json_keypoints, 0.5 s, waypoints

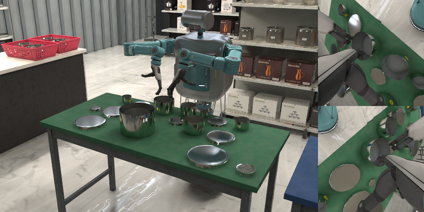R 489 -165 148, 32 -57 -75, 22 82 -53, 96, tips 15 -37 106, 21 129 107, 4 130 108. L 489 82 148, 32 57 -75, -23 82 53, 96, tips 15 37 106, 21 -130 107, 4 -130 108. Base. Camera 2196 968 803, -79 -49 -36, -52 85 -1
{"right": {"points": [450.6, -96.2, 238.5, 476.3, -212.6, 178.8, 502.0, -117.6, 117.4], "thumb": [15.4, -36.7, 106.2], "index": [21.0, 129.4, 106.9], "middle": [3.6, 130.3, 108.1]}, "left": {"points": [450.8, 12.9, 238.6, 476.1, 129.3, 178.6, 502.5, 34.2, 117.5], "thumb": [15.1, 36.7, 106.2], "index": [21.2, -129.7, 107.2], "middle": [3.8, -130.2, 108.2]}, "base": [0.0, 0.0, 0.000]}

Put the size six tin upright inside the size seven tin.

{"right": {"points": [452.4, -96.0, 193.7, 477.1, -212.6, 134.0, 503.6, -117.8, 72.6], "thumb": [15.3, -36.9, 106.0], "index": [20.9, 129.5, 106.8], "middle": [3.7, 130.5, 108.0]}, "left": {"points": [451.3, 13.6, 193.3, 477.4, 129.7, 133.4, 503.1, 34.5, 72.3], "thumb": [15.0, 36.9, 106.0], "index": [21.1, -129.2, 107.2], "middle": [3.8, -130.3, 108.1]}, "base": [0.3, 0.0, 0.000]}
